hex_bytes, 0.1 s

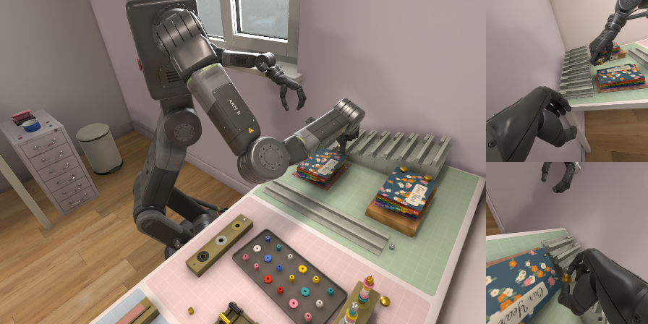R 305 566 791, 16 99 1, 25 -5 97, 7, tips 17 31 106, 18 62 108, 6 45 64, -10 41 58, -21 41 52. L 171 532 1059, 5 93 -37, -93 18 31, 31, tips 15 -24 124, 21 -70 125, 4 -69 125, -12 -70 122, -28 -72 109. Base. Camera 644, -4 60 80, 100 7 0

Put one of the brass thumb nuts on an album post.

7F78258237FC81A7D4FFF800800800800800800800800800800800800800800800800800800800800800AD5800800800800800800800800800800800800800800800800800800
